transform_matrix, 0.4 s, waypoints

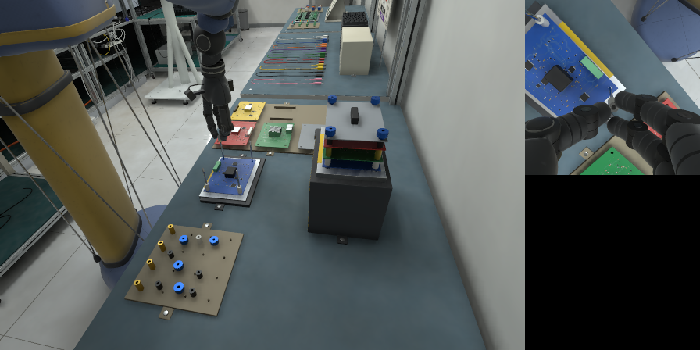R 490 -270 112, -6 5 -100, -43 90 7, 0, tips 0 -13 176, 15 12 178, -15 5 176. Base. Camera 570 -1029 538, 3 78 -62, 99 -10 -7
matrix: -0.901 -0.430 -0.057 0.490 -0.433 0.900 0.051 -0.270 0.029 0.070 -0.997 0.112; gripper: 0.000; thumb: 0.000 -0.013 0.176; index: 0.015 0.012 0.178; middle: -0.015 0.005 0.176
base: 0.000 0.000 0.000

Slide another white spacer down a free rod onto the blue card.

matrix: -0.901 -0.430 -0.056 0.489 -0.433 0.900 0.051 -0.269 0.028 0.070 -0.997 0.099; thumb: 0.000 -0.008 0.175; index: 0.015 0.002 0.175
